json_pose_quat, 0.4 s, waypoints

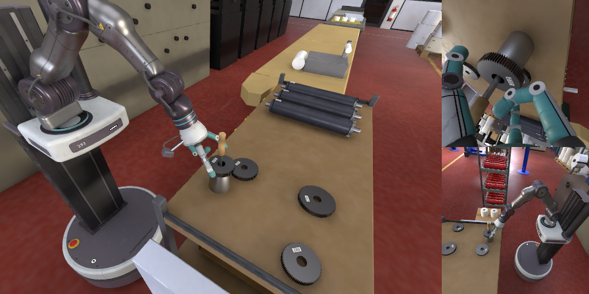R 524 121 100, 43 11 -90, -65 73 -22, 89, tips 0 -68 123, -15 -9 80, -59 34 123. Camera 750 -231 508, -36 67 -65, 86 50 5
{"arm": {"position": [0.524, 0.121, 0.100], "rotation": [0.226, -0.366, 0.902, -0.031], "gripper": 0.089, "thumb": [0.000, -0.068, 0.123], "index": [-0.015, -0.009, 0.080], "middle": [-0.059, 0.034, 0.123]}}

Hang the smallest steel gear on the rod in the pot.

{"arm": {"position": [0.498, 0.114, 0.140], "rotation": [0.163, -0.371, 0.914, -0.024], "thumb": [0.000, -0.067, 0.124], "middle": [-0.059, 0.035, 0.123]}}
